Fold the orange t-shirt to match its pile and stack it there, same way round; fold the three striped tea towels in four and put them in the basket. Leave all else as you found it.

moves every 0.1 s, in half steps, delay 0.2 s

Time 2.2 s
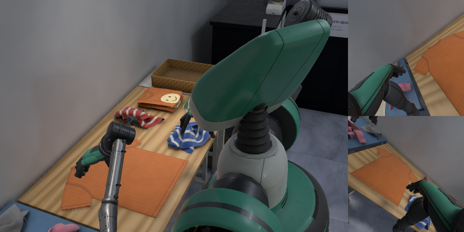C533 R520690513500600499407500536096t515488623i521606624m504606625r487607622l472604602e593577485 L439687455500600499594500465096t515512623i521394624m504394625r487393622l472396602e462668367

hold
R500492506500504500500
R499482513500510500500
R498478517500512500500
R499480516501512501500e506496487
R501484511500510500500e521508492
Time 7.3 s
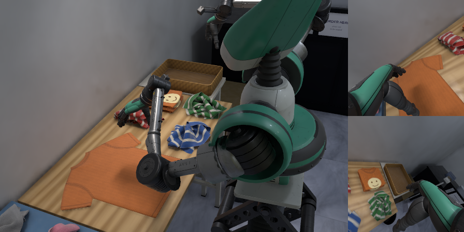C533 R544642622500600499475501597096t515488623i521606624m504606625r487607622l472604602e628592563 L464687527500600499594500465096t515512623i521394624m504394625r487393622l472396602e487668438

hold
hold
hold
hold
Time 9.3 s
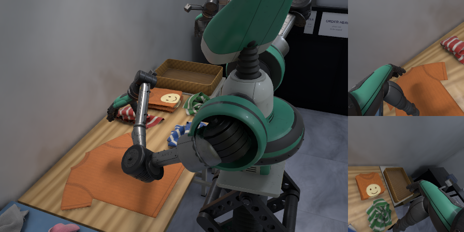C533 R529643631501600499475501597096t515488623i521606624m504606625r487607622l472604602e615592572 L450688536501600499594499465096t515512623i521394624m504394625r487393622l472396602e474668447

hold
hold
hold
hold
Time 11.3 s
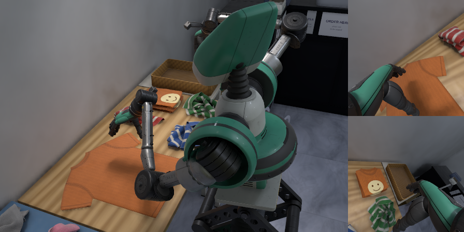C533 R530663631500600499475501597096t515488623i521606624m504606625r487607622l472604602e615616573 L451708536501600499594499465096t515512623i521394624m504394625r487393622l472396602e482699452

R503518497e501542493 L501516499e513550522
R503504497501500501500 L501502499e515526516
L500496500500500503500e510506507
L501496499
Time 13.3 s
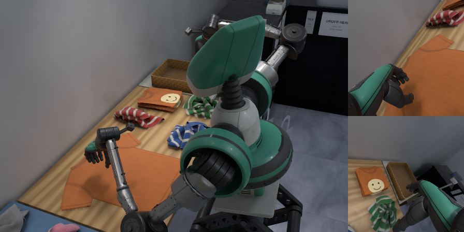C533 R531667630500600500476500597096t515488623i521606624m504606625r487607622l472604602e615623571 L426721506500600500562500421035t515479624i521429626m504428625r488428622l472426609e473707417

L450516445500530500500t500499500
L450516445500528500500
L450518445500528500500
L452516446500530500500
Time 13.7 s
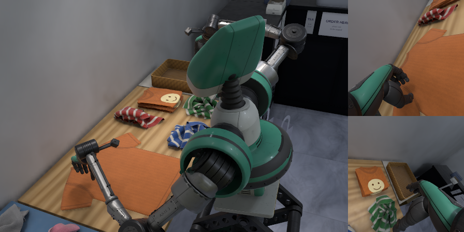C533 R531667630500600500476500597096t515488623i521606624m504606625r487607622l472604602e615623571 L415724494500600500543500410032t515477624i521430626m504429625r488429622l472427609e472704409

L453516447500528500500
L458514451500526500500
L465512461500522500500
L474508472500516500500
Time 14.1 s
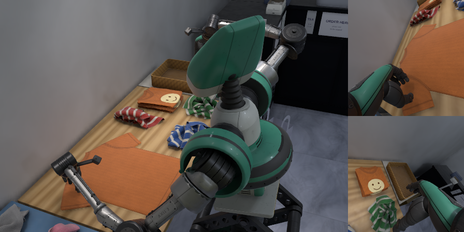C533 R531667630500600500476500597096t515488623i521606624m504606625r487607622l472604602e615623571 L405727483501600500524500403032t515477624i521430626m504429625r488429622l472427609e470700407

L483506482500510500500
L492504491
hold
hold
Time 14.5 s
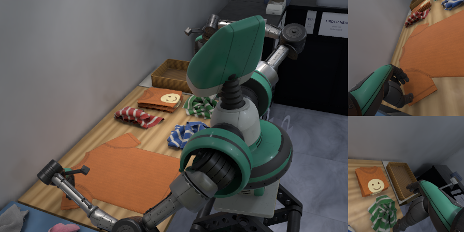C533 R531667630500600500476500597096t515488623i521606624m504606625r487607622l472604602e615623571 L401729478501600500515500401032t515477624i521430626m504429625r488429622l472427609e468698407

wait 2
R497504497499498499500
R490512496497494497500
R481522494496490496500e493514520
R472532489494486495500e489522528
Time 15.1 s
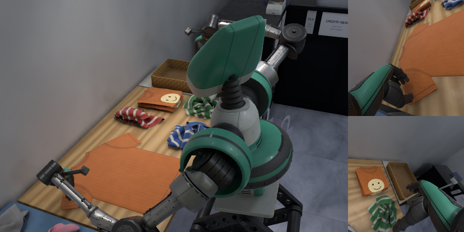C533 R530668630501600499475501597096t515488623i521606624m504606625r487607622l472604602e615624572 L401729478501600500516500401032t515477624i521430626m504429625r488429622l472427609e468698407

R464542484493480493500e483526533
R456552477491476492500e478530539
R449560470490472493500e474534544 L500498500
R440566462488468492500e467540549
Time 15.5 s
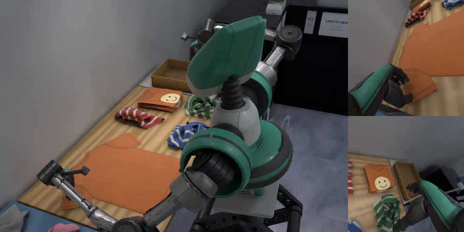C533 R524675627505600495463507593096t515488623i521606624m504606625r487607622l472604602e611629579 L402729478501600500516500401032t515477624i521430626m504429625r488429622l472427609e468699407

R434572451488462492500e459548552
R429576442490458491500e450554552
R425578430488454492500e445558550
R425580416487452491500e436564547
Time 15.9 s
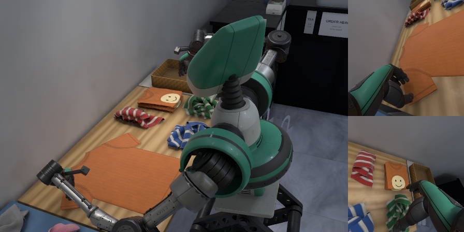C533 R511690617514598489441517579096t515488623i521606624m504606625r487607622l472604602e602639590 L402729478501600500516500401032t515477624i521430626m504429625r488429622l472427609e468698407

R424578402488448492500e430566542
R425576389487444494500
R428570379487442496500
R432564369489440498500
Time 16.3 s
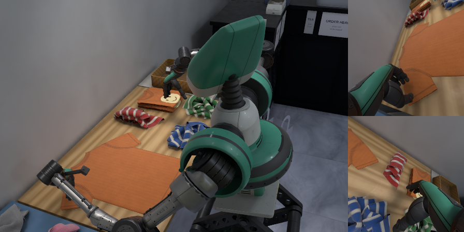C533 R496707598525596488418528550096t515488623i521606624m504606625r487607622l472604602e587654599 L402729478501600500516500401032t515477624i521430626m504429625r488429622l472427609e468698407

R438556359489440501500e411574509
R444548350490438502500
R452538344492438506500
R463530341491440508500
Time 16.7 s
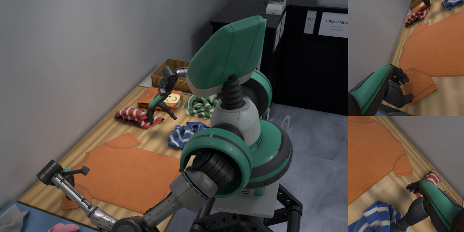C533 R482720569532594492406532507096t515488623i521606624m504606625r487607622l472604602e567671601 L402729478501600500516500401032t515477624i521430626m504429625r488429622l472427609e468698407

R473520341491440510500
R482512344491442510500
R490502346491444513500e421556453
R498494353492448515500e428552449
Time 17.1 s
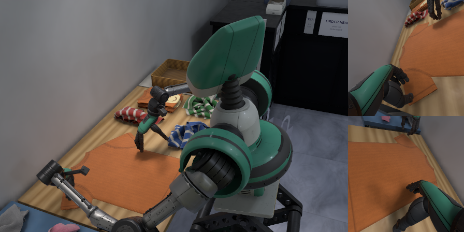C533 R475726536528596501411526462096t515488623i521606624m504606625r487607622l472604602e547685595 L401729478501600500516500401032t515477624i521430626m504429625r488429622l472427609e468698407

R505490362492452515500e435546447
R510484372491454516500e440538447
R515480384491458516500e449532446
R517478397492464515500e455526449
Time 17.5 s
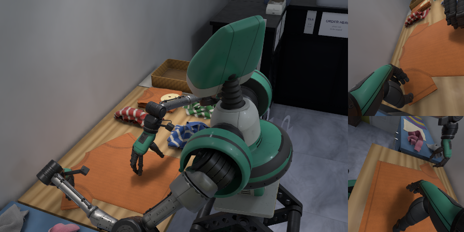C533 R475725505517598504430515430096t515488623i521606624m504606625r487607622l472604602e532695583 L402729478501600500516500401032t515477624i521430626m504429625r488429622l472427609e468698407

R519478410494468513500e462522453
R520480424495472512500e469518456
R518480438493478510500e477514463
R513484453495484509500e483510471
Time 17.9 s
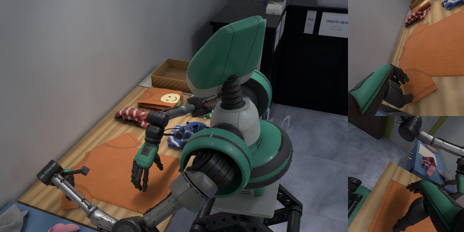C533 R478720483506600503450505413096t515488623i521606624m504606625r487607622l472604602e524699572 L402729478501600500516500401032t515477624i521430626m504429625r488429622l472427609e468698407

R511488467497488506500e486506480
R507492480497492503500
R502496491499496501500
R501500499
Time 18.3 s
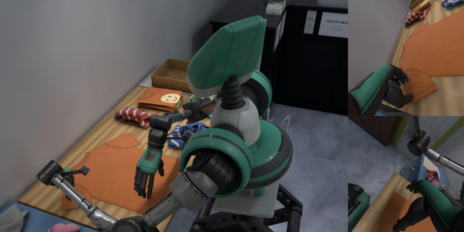C533 R481717474500600500461500408096t515488623i521606624m504606625r487607622l472604602e521701567 L402729478501600500516500401032t515477624i521430626m504429625r488429622l472427609e468698407

hold
hold
hold
Re492482512
R500498500e484456526
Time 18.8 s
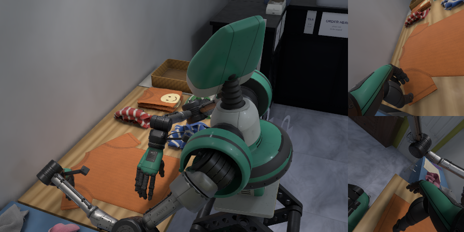C533 R481717474500600500461500408096t515488623i521606624m504606625r487607622l472604602e521701567 L402729478501600500516500401032t515477624i521430626m504429625r488429622l472427609e468698407

Re479440532
Re480436531
Re480438528
Re481436524
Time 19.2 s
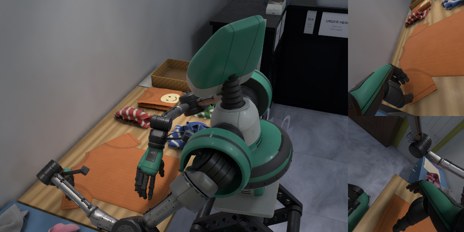C533 R481717474500600500461500408096t515488623i521606624m504606625r487607622l472604602e517690573 L402729478501600500516500401032t515477624i521430626m504429625r488429622l472427609e468698407

Re484440518
hold
hold
R500500500
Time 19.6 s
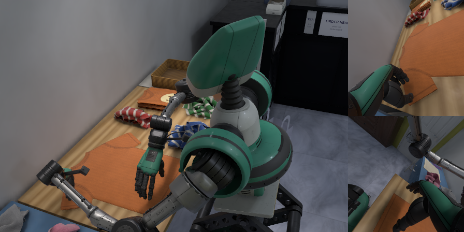C533 R481717474500600500461500408096t515488623i521606624m504606625r487607622l472604602e513678577 L401729478501600500516500401032t515477624i521430626m504429625r488429622l472427609e468698407

hold
hold
R500504497t500503501i500497501m500497500r500497500l500498501 L500500500
R498508493t500508501i500492501m500491500r500491500l500494503 L500502500
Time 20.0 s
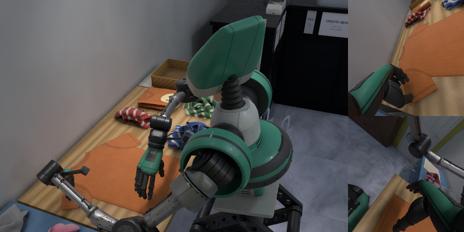C533 R481717474500600500461500408096t515488623i521606624m504606625r487607622l472604602e513679577 L401729478501600500516500401032t515477624i521430626m504429625r488429622l472427609e468698407

R497514489t500512501i500489501m500488500r500488500l500492504 L500506500
R494518486t500512500i500488500m500488500r500488500 L500508500
R494520486t500511500i500489500m500488500r500488500l501496502 L500510500499500501500
R495520485t500512500i500489500m500488500r500488500l501493503 L500510500
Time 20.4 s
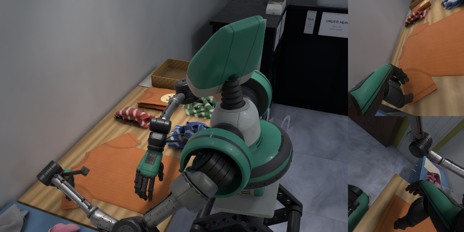C533 R480720471500600500461500408080t515499624i521594626m504595625r488595622l472597606e512680575 L401730478501600500516500401032t515477624i521430626m504429625r488429622l472427609e468699407

R494520486t500514500i500488500m500488500r500488500l501488503 L500508500
R495520485t500513500i500489500m500488500r500488500l500491502 L500508500
R495520488t500511500i500488500m500488500r500488500l500490500 L500510500
R497522489t500505500i500497500m500493500r500495500l500491500 L500512500
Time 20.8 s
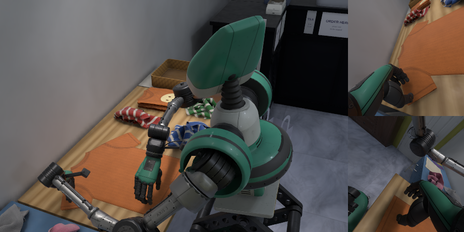C533 R479724468500600500461500408050t515514624i521580626m504580625r488580622l473586609e511683572 L401732478500600500516500401032t515477624i521430626m504429625r488429622l472427609e469699407

R498524493499500501500t500507499i500495499m500498499r500495500l500489500e500506494 L500514500501500501500
R498524496t500499500i500497500m500498500l500499500 L501516499
R499522499t500503500i500496500m500497500r500497500l500496500 L501516499
R500520500t501507499i500496500m500497500 L500516500
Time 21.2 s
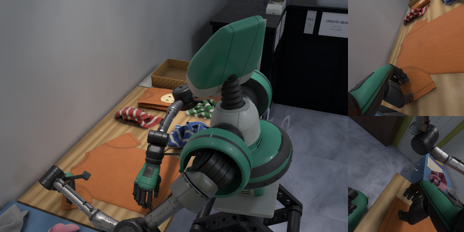C533 R478730467500600500461500408036t515522624i521573625m504573625r488572622l473576609e511684570 L401735478500600500515500401032t515477624i521430626m504429625r488429622l472427609e470700407

R500514500t502523494i500489497m500494498l500496500 L500514500
R499510501t500501500i500499500m500499500 L500508500
Ri500502501 L500504500
R501500501t499488503
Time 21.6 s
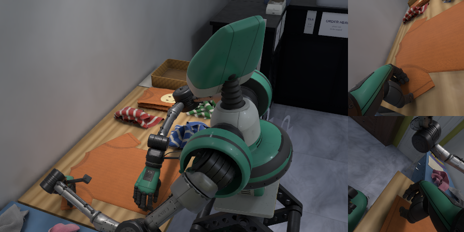C533 R478733466500600500461500408016t516535621i521564624m504568624r488571622l473573609e512686570 L401738478500600500515500401032t515477624i521430626m504429625r488429622l472427609e470701407

hold
Ri500501500
Rm500501500
hold
R500500500
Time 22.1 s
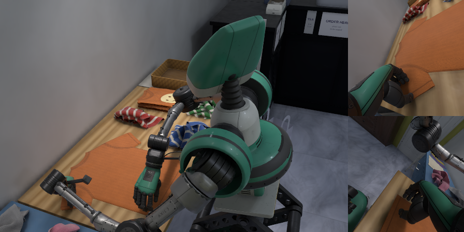C533 R478733467500600500461500408032t515524624i521570626m504570625r488571622l473573609e512686570 L401739478500600500515500401032t515477624i521430626m504429625r488429622l472427609e470701408

R500504500
R500508500
R500512500
R501516499
R501516499
R500514500
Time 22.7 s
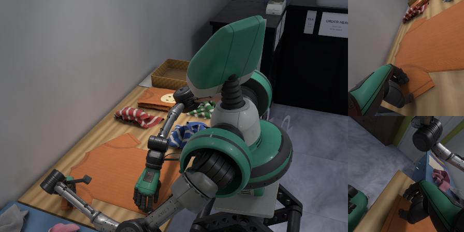C533 R478735467500600500461500408032t515524624i521570626m504571625r488571622l473573609e512687570 L401739478500600500515500401032t515477624i521430626m504429625r488429622l472427609e470701408

R500510500
R500508500
hold
hold
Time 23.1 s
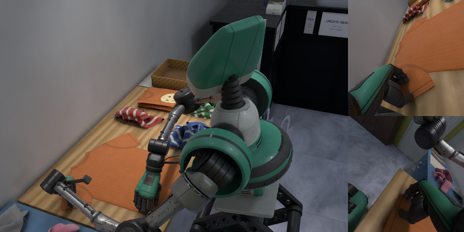C533 R478738467500600500461500408032t515524624i521570626m504571625r488571622l473573609e513688570 L401739478500600500515500401032t515477624i521430626m504429625r488429622l472427609e470701408

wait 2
R501504501 L501502501
L501506501
R500506500 L500508500
R500506500 L500508500
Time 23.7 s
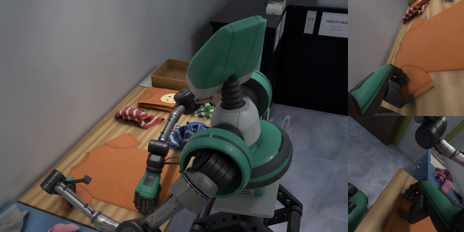C533 R478739467500600500461500408032t515524624i521570626m504571625r488571622l473573609e513689570 L401739478500600500516500401032t515477624i521430626m504429625r488429622l472427609e470701408

hold
Rt500499501
Li500499500
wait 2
Rt501504499i500498499r500495500l500495500 Lt500496500i500502500m500501500r500504500l500505500
R502506504t501513497i500493498m500497499r500494500l500494500 L500508503t501484497i500508499m500504499r500506500l500506500
R502506507t502524493i500488497m500494498 L499508504t503472491i500514496m500507497l500506500
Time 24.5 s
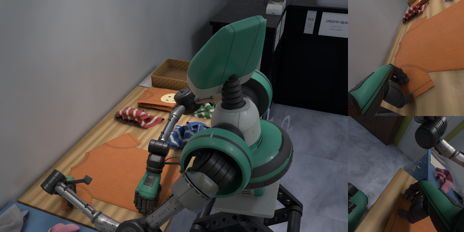C533 R478738466500600500461500408032t515524625i521570625m504571625r488571622l473573609e513689570 L401739478499600500516500401032t515477624i521430625m504430625r488429622l472427609e470701408

Rt504533487i499484495m500491497 L499508504t504466486i499519494m500510497r500504500l500504500
R502504504t504527488i499486496m500492498r500498500l500498500 L499506504t503475489i499516495m500509498r500504500l500504500
R503502505t502517492i500489497m500493499r500497500l500497500 L500504506t502484493l500504500
R503504505i500487496r500496500l500496500 L500504506t502484492i500514495m500506499r500504500l500504500
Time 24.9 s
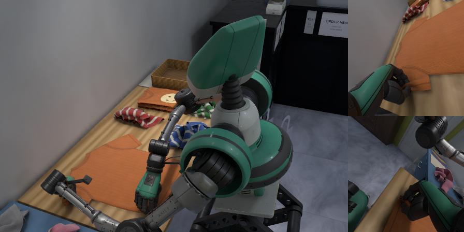C533 R478739468500600500461500408001t516546618i521560623m504564623r488565622l472567609e514689571 L401740479500600500516500401001t517455618i521440623m504438623r488436622l472434609e470701409

R503506505t503515493i500485495m500494499r500496500l500496500 L500506506t502482491i500516495m500506499r500504500l500504500
R503506505t503515493i499484495m500494499r500496500l500496500 L499508507t502481491m500506499r500504500l500504500
R502506507t503516492r500497500l500497500 L499508507i499517494m501506498r500503500
R503508508i499482494m501494498r500497500l500497500 L500508506t502479490i499518494m501507498r500503500l500503500
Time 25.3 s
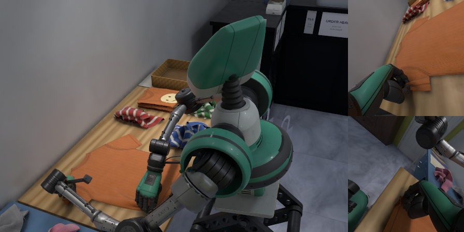C533 R479739468499600499461499408000t516549618i521561624m504560623r488560622l472562609e514689572 L401739480499600501516501401000t517455620i521441624m504442623r488441622l472439609e470701409

R503508508t503517491m501493497r500497500l500497500 L500508506t502479489r500503500
Ri499481493m501493498 L500508506t502478489i498519493l500502500
R502506504t503518491r500498500l500498500 Lt501477488i497519492m500508497r500503500l500502500
Rm500493498 Lt501476488
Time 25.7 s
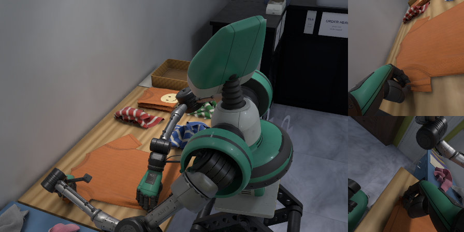C533 R479739469499600499461499408000t516549618i522560625m504559623r488557622l472559609e515689573 L401739481499600501516501401000t518456620i523441625m504443624r488444622l472442609e469701410

Ri497481492m500493497r500498500l500498500 Li499520492l501502500
Rt503519490i497480492m500492497
Rr500498500 Lt503476487m501508496r500501500
L500508500i500521491l500501500
Ri497479492m501492497r500498500l500499500
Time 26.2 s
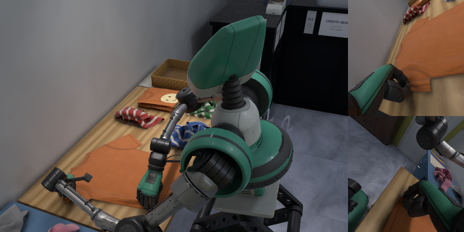C533 R479739469499600499461499408000t517550619i523560625m504557624r488554622l472556609e515688573 L401739482499600501515501401000t517455621i520440625m504443624r488447622l473445609e469701410

Rt503520489
Rl500499500
Ri497479491m500492496l501499500
Rt503521488r500499499
Ri496479491l500499500
hold
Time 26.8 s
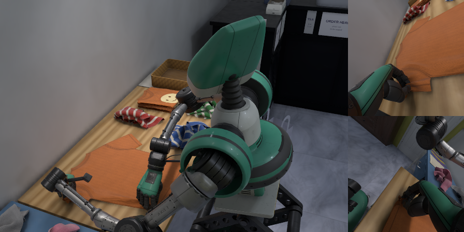C533 R479739469499600499461499408000t517550619i527557625m504556624r488553622l473555609e515688573 L401739482499600501516501401000t517455621i521440625m505443624r488447622l472446609e469701410

Rr500499500
hold
L500508500
hold
Le494486489
L501508501e486472477
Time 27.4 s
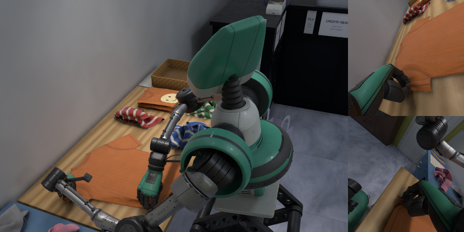C533 R480739469499600499462499408000t515551619i524558625m504556624r487552622l472554609e515688573 L401739482499600501516501401000t517455621i521440626m505443624r488447622l472446609e469701410

Le482464473
Lt502475487m500509496e482462473
Le483462477
Le483462480
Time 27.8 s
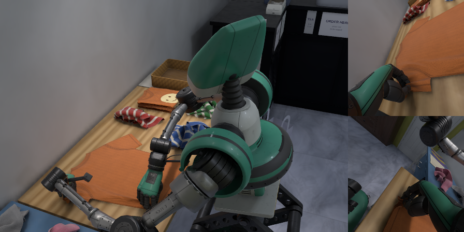C533 R480739469499600499462499408000t515551619i524558625m504556624r487552622l472554609e515688573 L401739482499600500516501401000t517455621i521441625m505443624r488447622l472446609e466694405

L501510499499502499500i499522491r500501500l500501500e485460484
Le485460487
R497506503 L500506500m500509496e488466489
R499500504 L501496501i491516493m500509496r500501500l500501500e491480495
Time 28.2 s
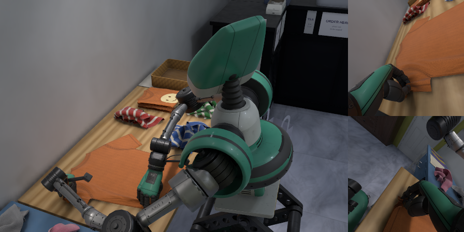C533 R480739469499600499462499408000t515551619i524558625m504556624r487552622l472554609e515688573 L401739482499600500515500401000t518454621i529446624m504444624r488448622l472446609e463686401

R499496504 L503486503500502500500t502476487i490515494
R500492503 L502476507500504500500
R503490503 L505470510500506500500t504476487i496520491m501510496
R503490503 L506470514500508500500r500501500l500501500
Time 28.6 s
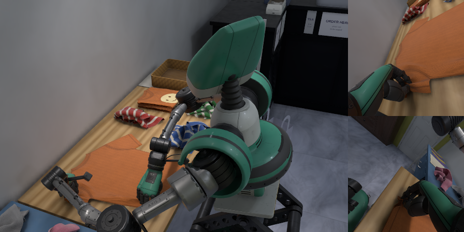C533 R479738470500600500461500408000t515551619i524558625m504556624r487552622l472554609e515688573 L401737482500600500514500401000t514453621i522443626m503444624r488449622l472447609e461682400

R503492503 L508470515500508500500i499522490
R502492504 L507472517500510500500t505476486
R503492505 L508472518500512500500
R503492505501502499500 L510472522499514499500m502511495
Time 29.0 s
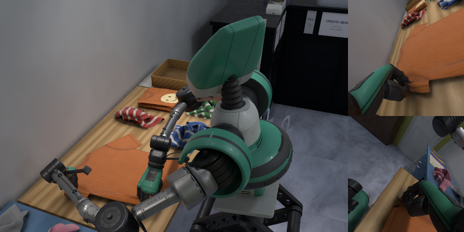C533 R480736471500600500461499408000t515551619i524558625m504556624r487552622l472554609e515687574 L402731485500600500508500400000t514453621i520442626m503443625r488450622l472448609e460681402

R505492507 L511472526500514500500
R505492507 L513474528500516500500
R505494507 L514474529500518500500
R505494510 L514476532500520500500
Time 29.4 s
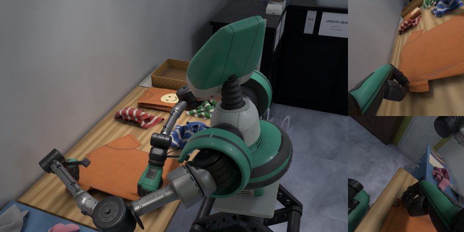C533 R481735472500600500460500408000t515551619i524558625m504556624r487552622l472554609e516686575 L404725490500600500498500400000t512453620i519442626m503443626r488450622l472448609e458679407

R505494510 L516480536500520500500
R505494510 L518482537499522499500i501523490
R506494511 L518486537499522499500
R506496511 L516490539500522500500
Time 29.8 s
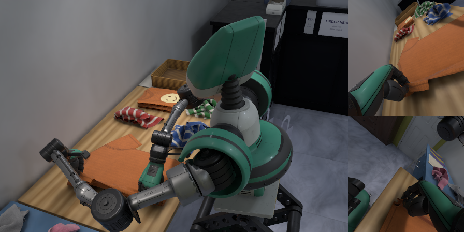C533 R481733474500600500460500408000t515551619i524558625m504556624r487552622l472554609e517686577 L408720497500600500483500401000t513453620i519442626m503443626r488450622l472448609e456678414

R506496511500502500500 L518494540500524500500e494488543
R506496511 L518496540500524500500e495488547
R506498511 L519500539500524500500e500492548
R505500510 L519504539500522500500
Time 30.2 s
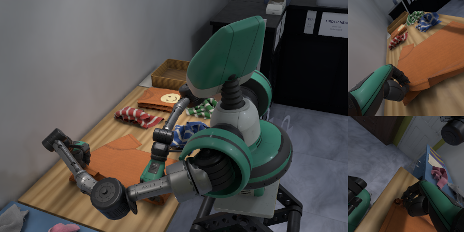C533 R483732476500600500460500408000t515551619i524558625m504556624r487552622l472554609e519685579 L411719506500600499466499406000t514453621i521442626m504443626r488450622l472448609e454676424

R505500510 L518508537500522500500
R505500510 L516512536500522500500
R505500510 L516516533500520500500
R506502508 L514518532500518500500
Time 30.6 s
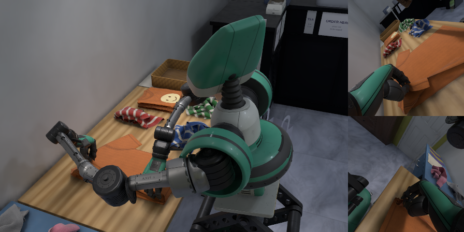C533 R484732479500600500460500408000t515551619i524558625m504556624r487552622l472554609e521684581 L415720514500600499450500413000t514453621i521442626m504443626r488450622l472448609e455675435

R506502508503502500500 L514520529500518500500
R503502508 L513522528500516500500
R502504507500500500500 L511522523499514501500
R503506505 L510524522499512501500
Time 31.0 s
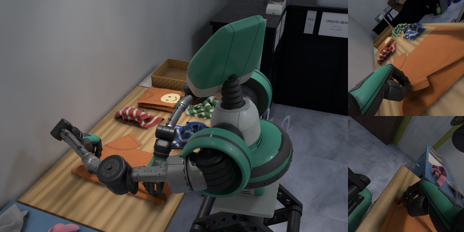C533 R485733481500600501459501409000t515551619i524558625m504556624r487552622l472554609e522684582 L418724521501600499439500421000t514453621i521442626m504443626r488450622l472448609e457675446

R504504504 L510524519500512500500
R504504504 L508526515500510500500
R502506504 L506526514501508501500
R502508504 L505526512501506501500
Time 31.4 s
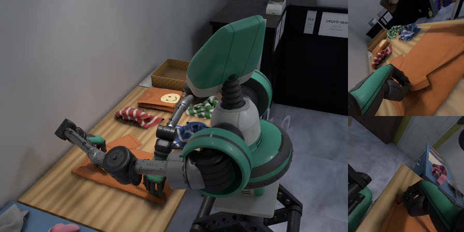C533 R485734482500600501459501409000t515551619i524558625m504556624r487552622l472554609e524684583 L420729525501600499432500427000t514453621i521442626m504443626r488450622l472448609e460674455

R501508501 L503524508500506500500
R501508501 L503522505
R501508501 L504516504499502501500
L504508501
